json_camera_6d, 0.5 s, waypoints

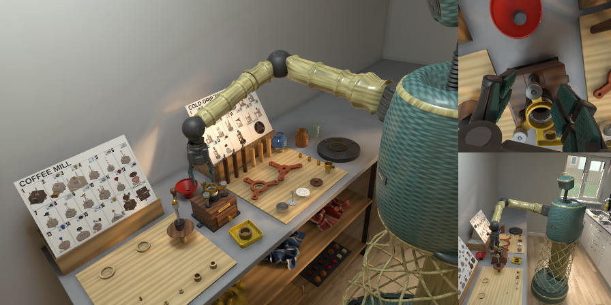R -108 104 1381, 10 84 53, 98 -19 11, 64. Base. Camera 968, -11 -85 -52
{"arm": {"position": [-0.108, 0.104, 1.381], "rotation": [-0.194, -0.501, 0.843, 0.975, -0.190, 0.112], "gripper": 0.064}, "base": [0.000, 0.000, 0.000]}

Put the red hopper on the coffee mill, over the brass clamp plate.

{"arm": {"position": [-0.109, 0.105, 1.381], "rotation": [-0.193, -0.501, 0.844, 0.976, -0.190, 0.110], "gripper": 0.111}, "base": [0.000, 0.000, 0.000]}
